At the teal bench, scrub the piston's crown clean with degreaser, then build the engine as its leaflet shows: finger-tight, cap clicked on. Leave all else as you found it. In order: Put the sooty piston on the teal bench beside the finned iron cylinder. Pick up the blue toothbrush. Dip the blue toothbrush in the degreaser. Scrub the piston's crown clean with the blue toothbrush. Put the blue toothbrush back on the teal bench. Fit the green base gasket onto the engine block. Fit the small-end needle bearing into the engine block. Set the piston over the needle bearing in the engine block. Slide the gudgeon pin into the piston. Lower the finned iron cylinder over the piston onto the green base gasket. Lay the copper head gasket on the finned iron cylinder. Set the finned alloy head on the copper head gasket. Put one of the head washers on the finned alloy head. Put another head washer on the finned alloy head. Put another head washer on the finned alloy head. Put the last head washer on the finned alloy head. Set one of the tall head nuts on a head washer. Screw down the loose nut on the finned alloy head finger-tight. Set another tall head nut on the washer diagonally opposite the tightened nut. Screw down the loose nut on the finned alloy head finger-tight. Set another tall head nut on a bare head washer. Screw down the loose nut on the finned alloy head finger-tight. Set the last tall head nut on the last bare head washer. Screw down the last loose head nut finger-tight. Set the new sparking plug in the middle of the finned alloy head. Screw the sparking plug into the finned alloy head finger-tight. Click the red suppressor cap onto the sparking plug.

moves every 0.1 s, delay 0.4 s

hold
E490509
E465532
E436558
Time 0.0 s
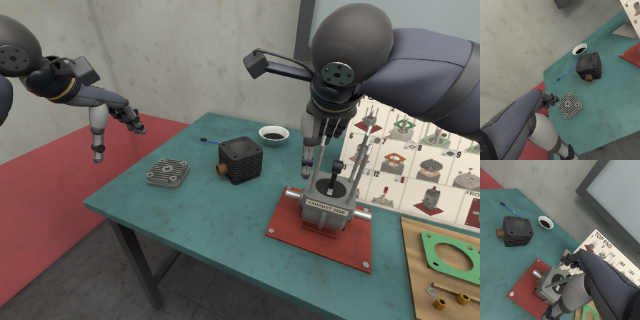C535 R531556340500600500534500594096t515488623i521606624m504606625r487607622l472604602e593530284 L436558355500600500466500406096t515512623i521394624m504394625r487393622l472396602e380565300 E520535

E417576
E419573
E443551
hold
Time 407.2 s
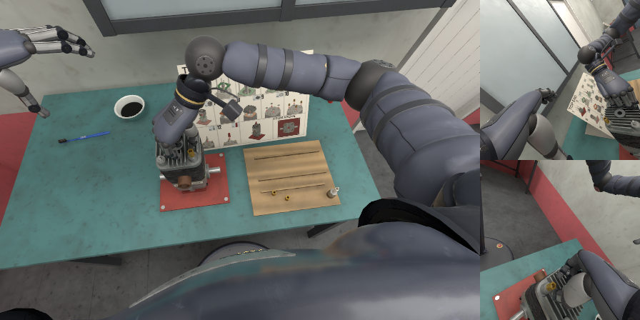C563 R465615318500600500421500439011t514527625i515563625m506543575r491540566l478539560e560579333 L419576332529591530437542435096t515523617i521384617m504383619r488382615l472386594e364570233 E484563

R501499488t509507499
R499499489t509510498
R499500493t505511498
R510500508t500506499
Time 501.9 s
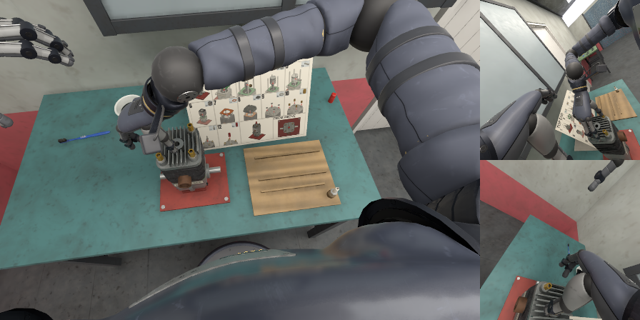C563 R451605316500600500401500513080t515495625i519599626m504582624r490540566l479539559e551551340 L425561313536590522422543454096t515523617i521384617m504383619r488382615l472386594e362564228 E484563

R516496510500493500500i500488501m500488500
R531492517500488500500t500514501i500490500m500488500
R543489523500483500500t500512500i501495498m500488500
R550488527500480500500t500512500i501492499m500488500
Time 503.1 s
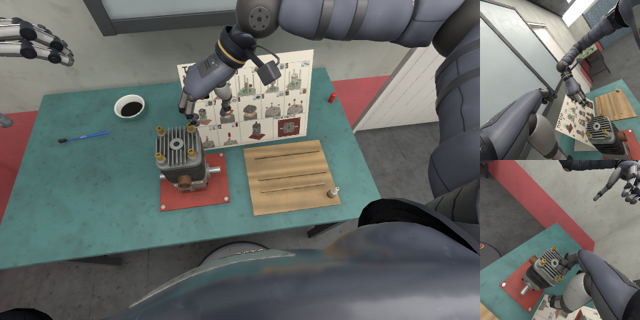C563 R485599333499600501406500466043t515518625i524577625m506575625r490540566l479539559e585549333 L425560313536590522422543454096t515523617i521384617m504383619r488382615l472386594e362564228 E484563

R552534499500479499500t500507498i500496499m500497499r500500499e520507484
R551534499500479499500t500498500i500501500m500502500r500500501e518505485
R551534498500478499500
R550533495500478499500
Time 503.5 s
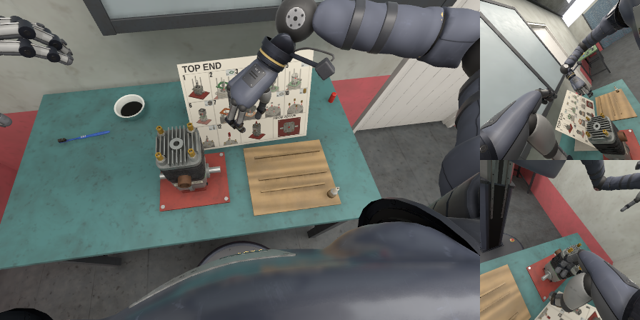C563 R507610335499600500422500438034t515522624i524572625m506571625r490540565l479539559e597555326 L425560313536590522422543454096t515523617i521384617m504383619r488382615l472386594e362564228 E484563

R549533491500478499500
R548532485500478500500
R547531480500479500500
R545531476500479499500
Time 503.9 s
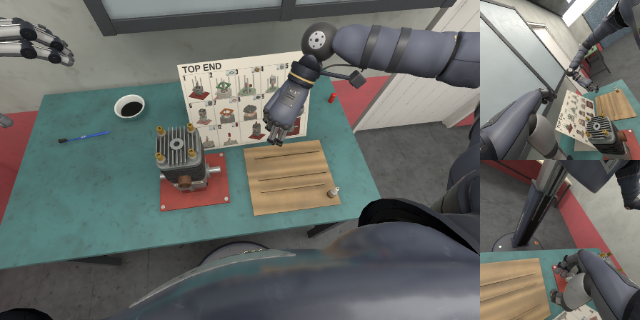C563 R529624334499600500445500417031t515524624i523571625m506570625r490540566l478539559e605559319 L425561313536590522422543454096t515523617i521384617m504383619r488382615l472386594e362564228 E484563

R544531474500479499500
R544531473500478499500
R543531474500479499500
R533528480500484500500e507499491
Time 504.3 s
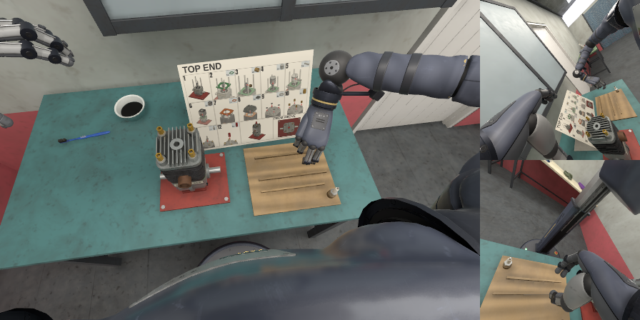C563 R550638328499600500474500404033t515523624i523571625m507571625r490540566l478538559e612561312 L425561313536590522422543454096t515523617i521384617m504383619r488382615l472386594e362564228 E484563

R521523487500490500500
R510513495
hold
hold
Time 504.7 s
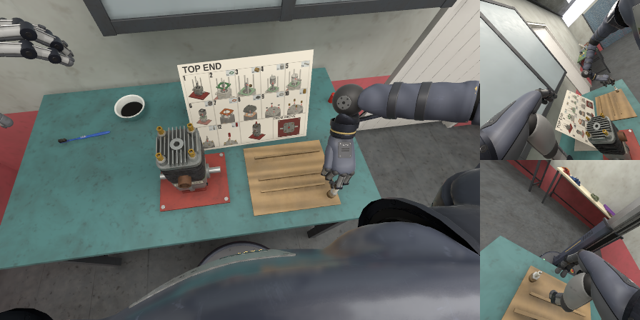C563 R569652317500600500505500400033t515523624i523571625m507571625r490540566l478538559e617562305 L425561313536590522422543454096t515523617i521384617m504383619r488382615l472386594e362564228 E484563

hold
hold
R500503500500499500500
R500508499
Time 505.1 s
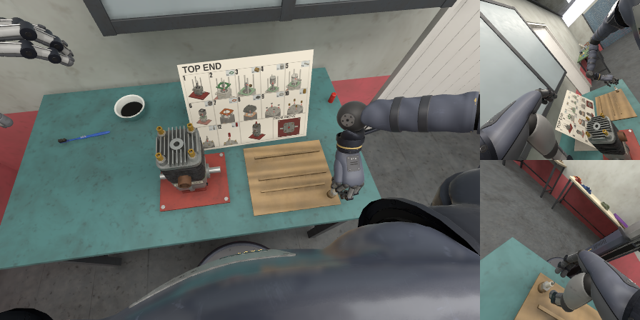C563 R574658314500600500514500401033t515523624i523571625m507571625r490540566l478538559e618562304 L425561313536590522422543454096t515523617i521384617m504383619r488382615l472386594e362564228 E484563

R500513499
R501516499
R500519499
R500520500
R500518500
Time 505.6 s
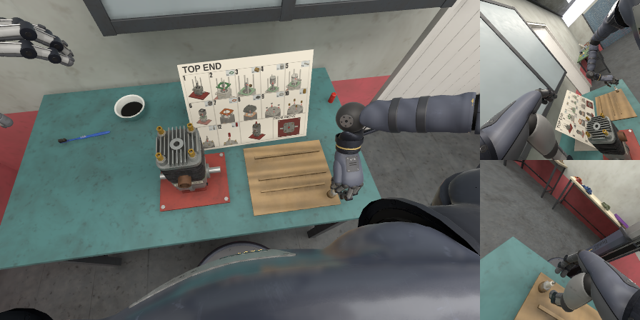C563 R574660314500600500515500401033t515523624i523571625m507571625r490540566l478538559e617563305 L425561313536590522422543454096t515523617i521384617m504383619r488382615l472386594e362564228 E484563

R500514500
R500510500
R500506500
hold
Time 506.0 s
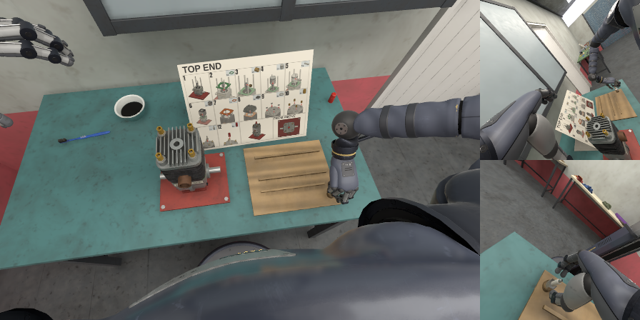C563 R574668314500600500515500401033t515523624i523571625m507571625r490540566l478538559e615567307 L425561313536590522422543454096t515523617i521384617m504383619r488382615l472386594e362564228 E484563

hold
hold
Rt500505500i500495500m500496500
hold
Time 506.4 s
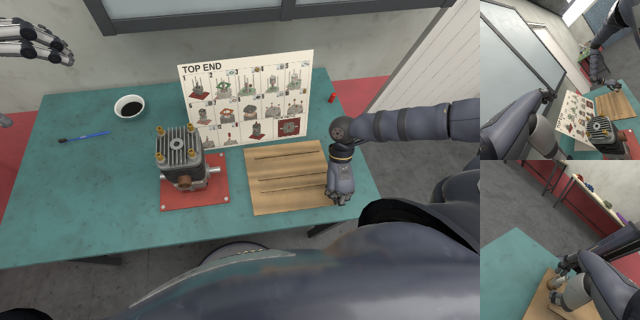C563 R574672314500600500515500401033t515523624i523571625m507571625r490540566l478538559e613570307 L425561313536590522422543454096t515523617i521384617m504383619r488382615l472386594e362564228 E484563

Ri500495500m500496500
Rt500504500i500495500m500496500
Ri500495500m500496500
Rt500504500i500495500m500496500
Rt500504500i500494500m500496500
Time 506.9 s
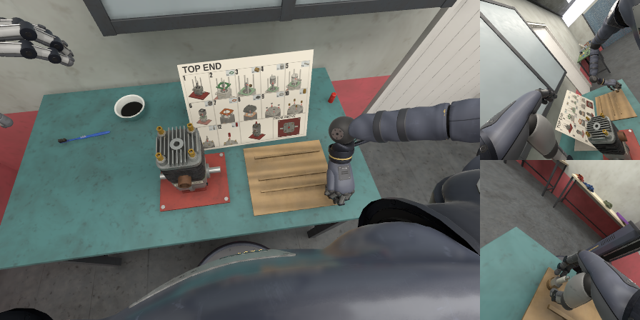C563 R574672314500600500515500401025t515527624i523567625m506567625r490540566l478538559e613570307 L425561313536590522422543454096t515523617i521384617m504383619r488382615l472386594e362564228 E484563

Rt500499500i500499500m500496500
Rt500504499i500497499m500499500r500500499l501501500
Rt501511497i499495498m500497498r500500497l501501498
Rt501514496i499494498m499497498
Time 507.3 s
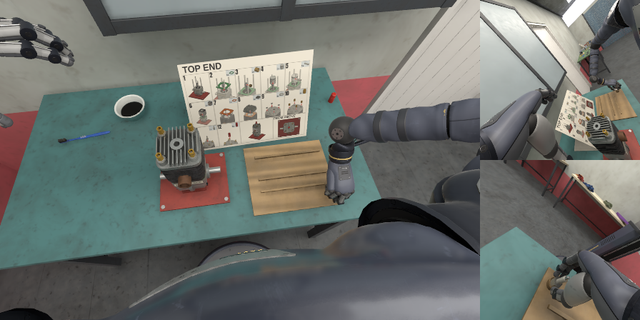C563 R574672314500600500515500401018t515530624i524562626m506563625r490540566l478538559e613570307 L425561313536590522422543454096t515523617i521384617m504383619r488382615l472386594e362564228 E484563

Rm499496498r500500497l501500497
Rt501513497i499493498m500494498r500500497
Rr500500497l500500498
Rm500494498r500500497l500500498
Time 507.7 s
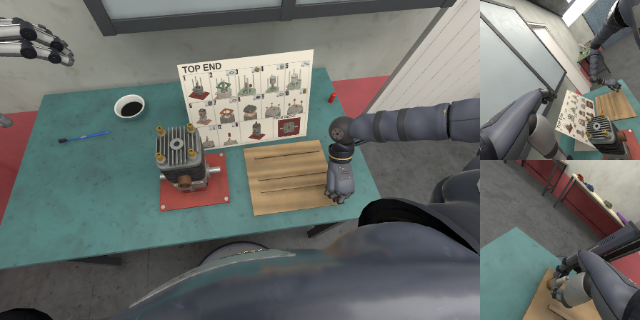C563 R574672314500600500515500401016t515531624i524560626m507562625r490540564l479539558e613569307 L425561313536590522422543454096t515523617i521384617m504383619r488382615l472386594e362564228 E484563

R500499500
R500497500t502512496r500501497l500501498
R500493500
R500489500
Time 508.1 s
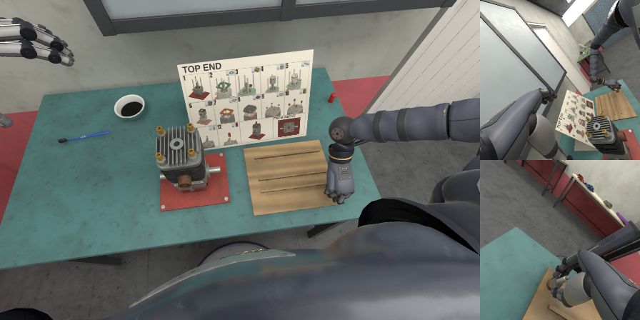C563 R574672314500600500515500401015t515531624i524560626m507562625r490540561l479539555e613570307 L425561313536590522422543454096t515523617i521384617m504383619r488382615l472386594e362564228 E484563

R500486500r499501498l500501498
R500485500
R500484500
R499484500r500502499l500501499
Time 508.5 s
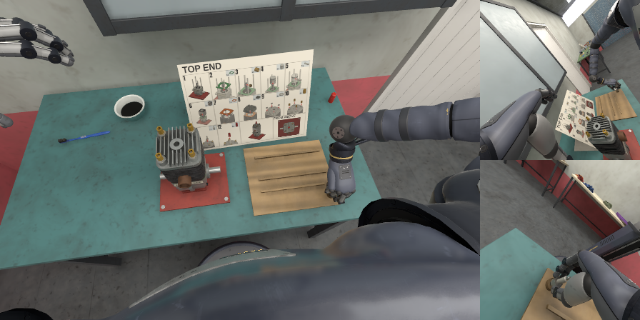C563 R574670313500600500515500401014t515532624i524560626m506562625r490541558l479540553e613569307 L425561313536590522422543454096t515523617i521384617m504383619r488382615l472386594e362564228 E484563

R493482501502502499500
R485478501503506498500
R474474501505509498500
R464470502507512497500
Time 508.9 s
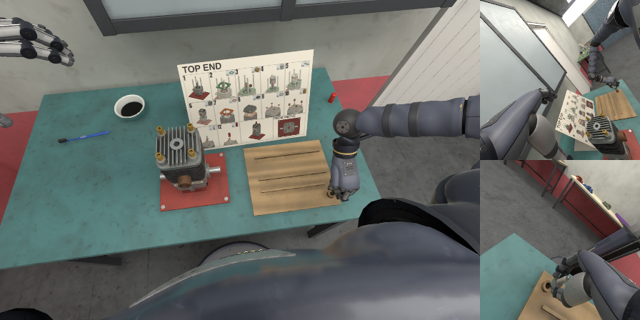C563 R574664314500600500515500401014t515532624i524560626m506562625r490542556l478541551e616566305 L425561313536590522422543454096t515523617i521384617m504383619r488382615l472386594e362564228 E484563

R457467503509514497500e494494510
R454466504510515497500e489495515
R453466504509515497500e486497518
R453466504507516498500m500493497e483499520
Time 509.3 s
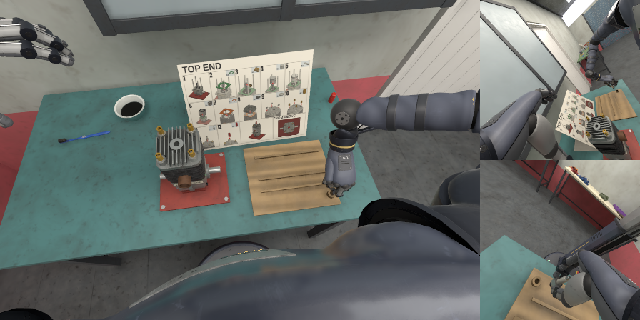C563 R566654314503600506505506400014t515532624i524560626m506562625r490543556l478542551e617563305 L425561313536590522422543454096t515523617i521384617m504383619r488382615l472386594e362564228 E484563

R453466504506518499500t502513496i498493497e482497521
R454466505505519501500
R453467505503520503500
R453467505503520504500i499493498m499493497
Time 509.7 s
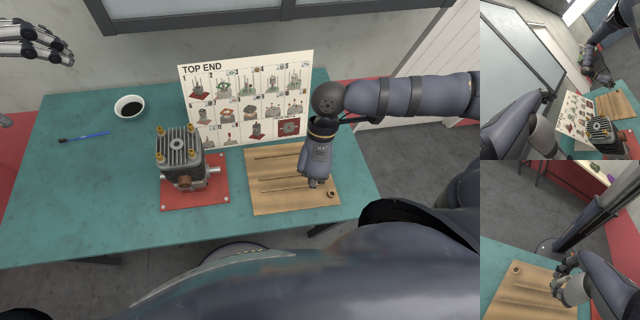C563 R547639317510598518484520403014t515532624i524560626m506562625r490543556l478542551e613561310 L425561313536590522422543454096t515523617i521384617m504383619r488382615l472386594e362564228 E484563

R453467505503521504500
R453467505502521504500
R453467505502520504500
R453468505502520504500e469487520
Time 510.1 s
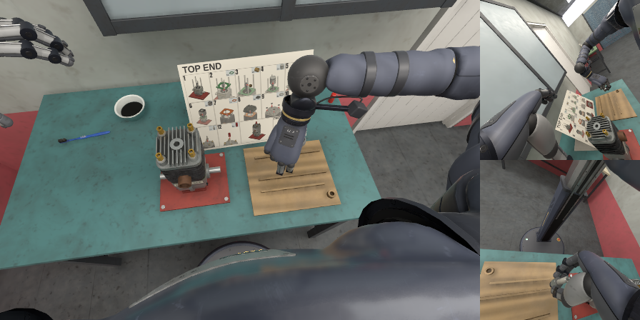C563 R527625319514597521458525413014t515532624i523560625m507562625r490543556l478542551e605560319 L425561313536590522422543454096t515523617i521384617m504383619r488382615l472386594e362564228 E484563

R452471505502521504500e468487519
R451476506500521505500
R450486506498521507500
R449497507496521508500
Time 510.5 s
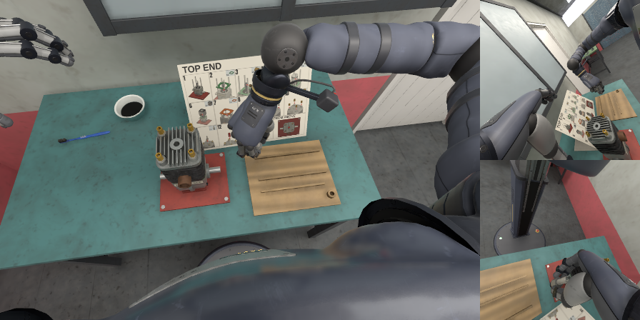C563 R507610321516597520433525431014t515532624i524560625m506562625r490543556l478542551e593558328 L425561313536590522422543454096t515523617i521384617m504383619r488382615l472386594e362564228 E484563

R448505507495521509500
R447511508494521510500
R452514507494518509500e473517503
R462516505495514508500e479515501
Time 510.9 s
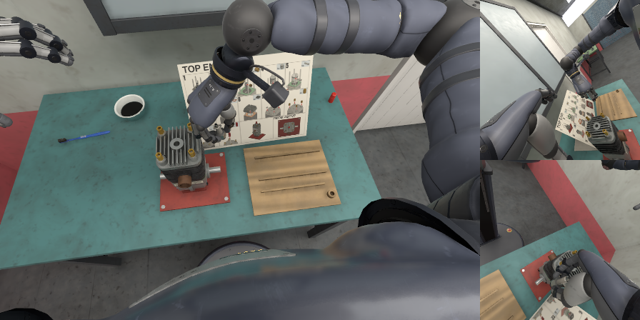C563 R485602323514598514413518455014t515532624i524559625m506562625r490543556l478542551e579554335 L425560313536590522422543454096t515523617i521384617m504383619r488382615l472386594e362564228 E484563

R476515503497510506500
R491513501
R499509501
hold
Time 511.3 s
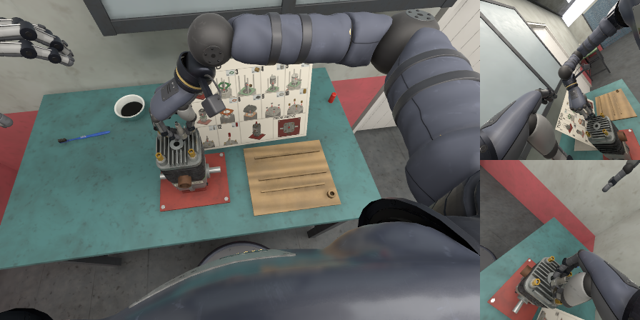C563 R463607326504600502402504480014t515532624i524559625m506562625r490543556l478542551e565560338 L425561313536590522422543454096t515523617i521384617m504383619r488382615l472386594e363564228 E484563

hold
hold
hold
hold
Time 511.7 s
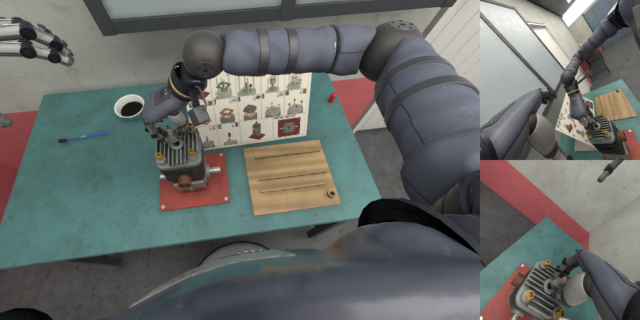C563 R459611326500600500401500486014t516532624i524559625m506562625r490543556l478542551e561564338 L425560313536590522422543454096t515523617i521384617m504383619r488382615l472386594e362564228 E484563

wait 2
R501500499
R501501499
R502502500500500501500
R502503500
R501503499
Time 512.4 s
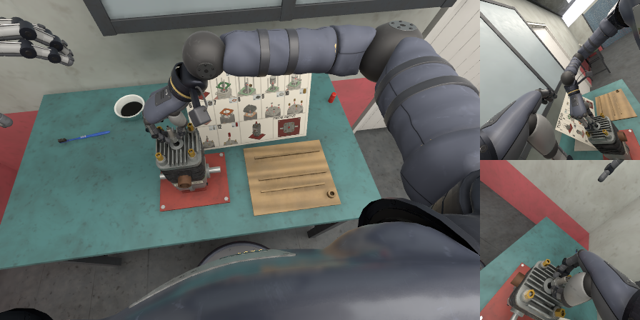C563 R459611326500600501401500486014t516532624i524559625m506562625r490543556l478542551e562564338 L425560313536590522422543454096t515523617i521384617m504383619r488382615l472386594e362564228 E484563

R500503499
R500503500
R500504500
R500504500
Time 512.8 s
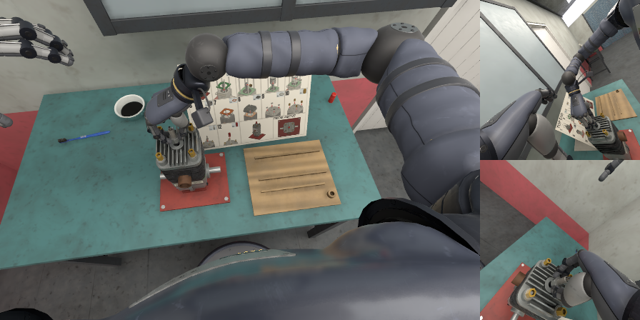C563 R459612326499600501401499486014t516532624i524559625m506562625r490543556l478542551e563565337 L425560313536590522422543454096t515523617i521384617m504383619r488382615l472386594e362564228 E484563

R500503500
hold
Rt500512496m500492497
hold
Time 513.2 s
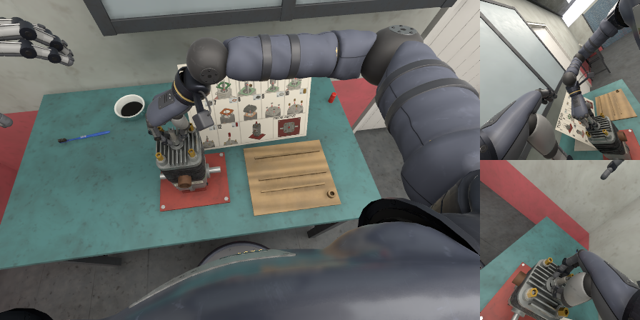C563 R460614326499600501401499486014t516532624i524559625m506562625r490543556l478542551e563566337 L425560313536590522422543454096t515523617i521384617m504383619r488382615l472386594e363564228 E484563

hold
Rt500506499i499497499m500496499
Rt501500500i500500501m499500500
Rt500499500i500502500m500501500
Rt500498500i500503500m500503500
Rt500496500i500504500m500504500
Rt500495500i500507500m500505500r500499502l500499501
Rt499496500m500503500r500496504l501497503
Rr500499505l500499504
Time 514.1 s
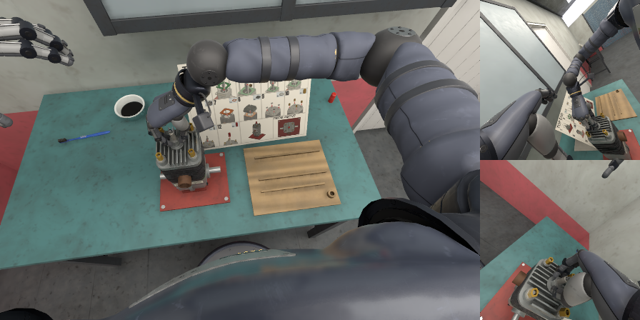C563 R459614326499600501401499486016t516531624i524561626m506564625r490543556l478542551e563566337 L425560313536590522422543454096t515523617i521384617m504383619r488382615l472386594e362564228 E484563

Rr500499503l500499503
Rr500501504l501499505
R503500500t500499500
R508500500r500501503l501500504
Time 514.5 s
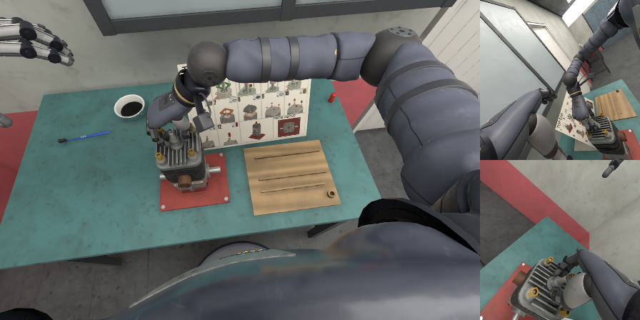C563 R459614326499600501401499486027t516526624i524568626m506569625r490541559l478540553e563566337 L425560313536590522422543454096t515523617i521384617m504383619r488382615l472386594e362564228 E484563

R509500504500500499500r500500502l500500502
R506500512m501499500
R504501516r500499501
R506501517i499496499m500496499r500499501
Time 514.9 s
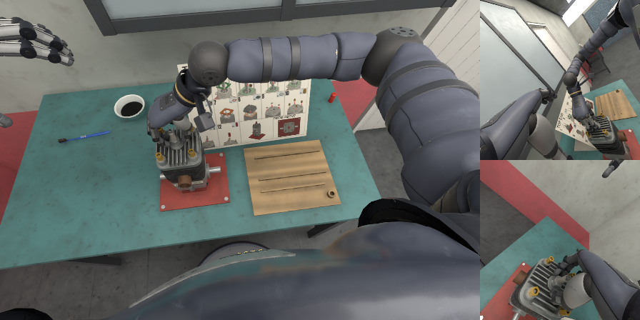C563 R460614326499600501401499486028t515526624i524568626m506569625r490541563l479539558e563566337 L425560313536590522422543454096t515523617i521384617m504383619r488382615l472386594e363564228 E484563

R497501511i498492498
R478501501i498488498m499500500
R474500491i499490498m500501500
R487500486500500500500i500498500
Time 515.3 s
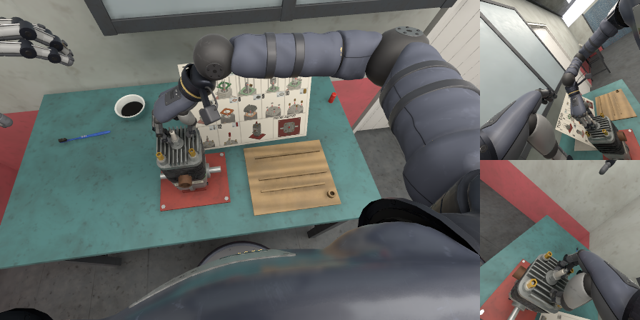C563 R462614330500600501401500486032t515525624i525576627m507569625r490541565l479539560e566566337 L425560313537590522422543454096t515523617i521384617m504383619r488382615l472386594e363564229 E484563

R499500485i500502501e500499500
R503500482e501498500
R501500481t505505500i500502500
R496500482t507507500
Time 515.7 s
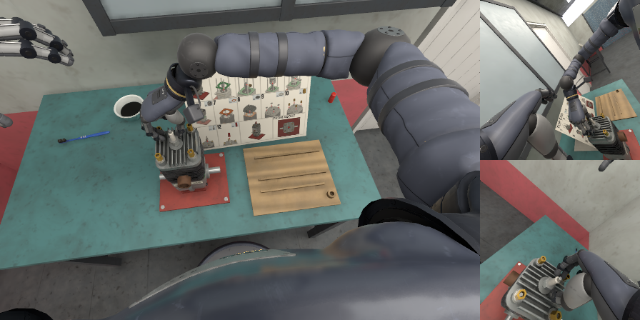C563 R455615329500600500401500486027t515524624i523565624m506568625r490540566l479539560e558567337 L425560313536590522422543454096t515523617i521384617m504383619r488382615l472386594e362564228 E484563

R503500490t505509499
R522500501
R528500509t499501500i501501501
R516501512t498498500
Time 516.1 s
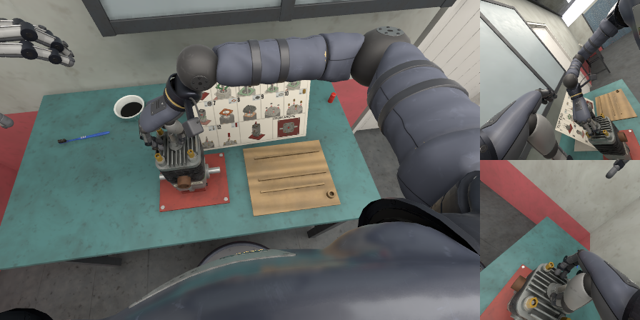C563 R455615323500600500401500486033t514520625i523568625m506569625r490540566l479539560e558567337 L425561313536591522422542454096t515523617i521384617m504383619r488382615l472386594e362564228 E484563

R503500516
R499501519t499498500m499492498
R500501519m499490498
R505501518i499497499m499491498
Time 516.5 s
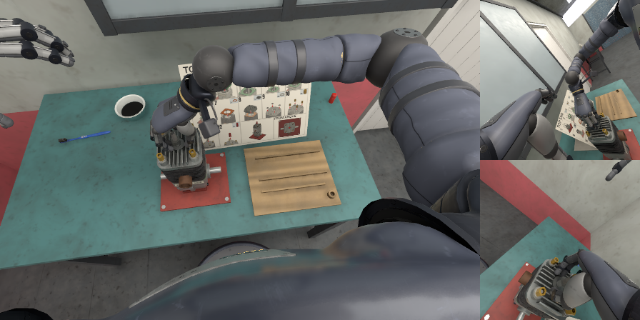C563 R463615324499600500401499486029t516527624i524569625m507574626r490541566l479539560e565567337 L425561313537590522422543454096t515523617i521384617m504383619r488382615l472386594e363564228 E484563

R498501512i498493498m500497499
R479501501i498490498m500501500
R474500491i498490498m500503501e473498504
R486499486i500498500
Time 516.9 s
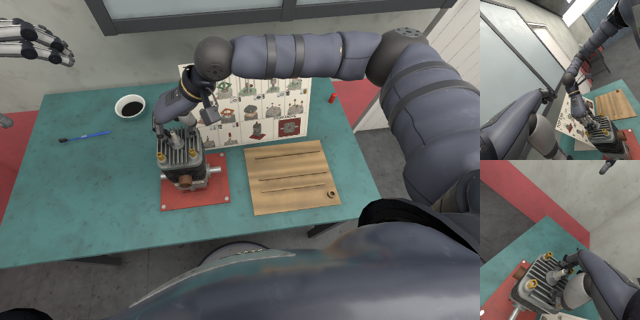C563 R462615330500600500401500486031t515525624i525575627m506567625r490541566l479539560e566566337 L425561313537590522422543454096t515523617i521384617m504383619r488382615l472386594e363564228 E484563

R499499485i500501501
R503500482t502503500i501503501
R501500482t506505500
R496500483t507507500
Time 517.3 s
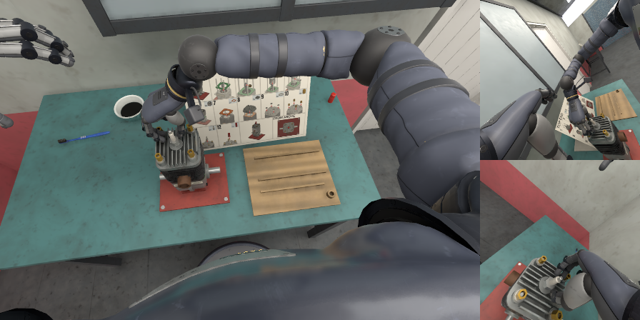C563 R455615329500600500401500486027t514524624i523566624m506568625r490541566l479539560e559566337 L425561313536590522422543454096t515523617i521384617m504383619r488382615l472386594e362564228 E484563

R503500490t506509499
R522500501t503508499
R528500508t499501500
R516501512t498498500
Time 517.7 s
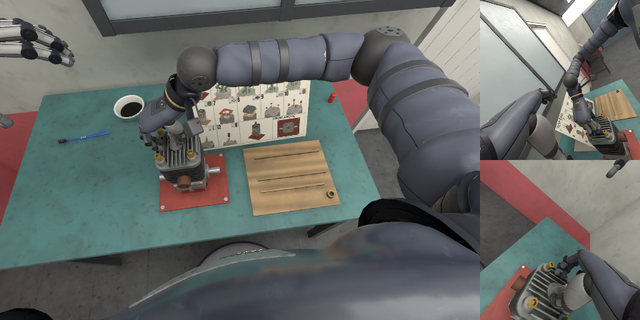C563 R455615323500600500401500486033t513520625i524568626m506568625r490541566l479539560e558567337 L425561313536591522422542454096t515523617i521384617m504383619r488382615l472386594e362564228 E484563

R503500516m500497499
R499501519t499498500m500492498
R500501519m500490498
R505501518m500492498
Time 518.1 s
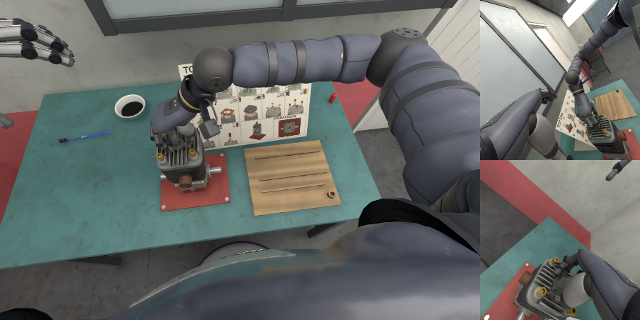C563 R463615323499600500401499486028t517528624i524568625m506574627r490541566l479539560e565567337 L425561313537590522422543454096t515523617i521384617m504383619r488382615l472386594e363564228 E484563

R498501512i498493499m500497499
R479501501i497490498m500501500e477498504
R474500492i498490498m500503501
R486499487i500498500
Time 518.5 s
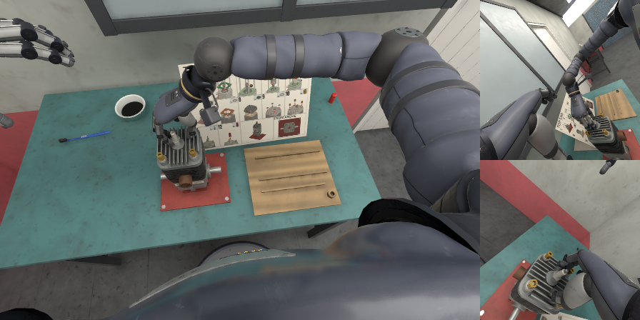C563 R462615330500600500401500486031t515525624i526575626m507567625r490541566l479539560e566566337 L425561313537590522422543454096t515523617i521384617m504383619r488382615l472386594e363564228 E484563

R499500485i501501500
R503500482i501502501
R501500481t505505500i500502500
R496499482t507507500
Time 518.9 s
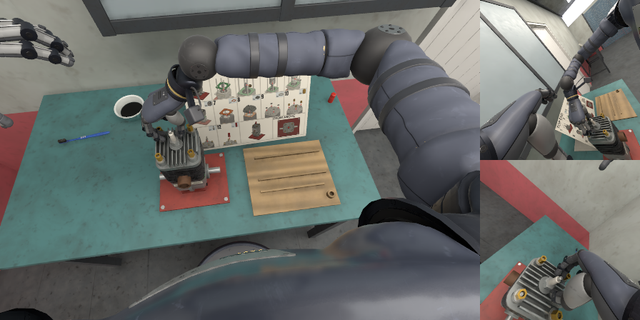C563 R455615329500600500401500486027t515524624i523566625m506568625r490541566l479539560e559566338 L425561313536590522422543454096t515523617i521384617m504383619r488382615l472386594e362564228 E484563

R503499490t506509499
R522500501
R528501509t500501500
R517501512t498498501r500499500
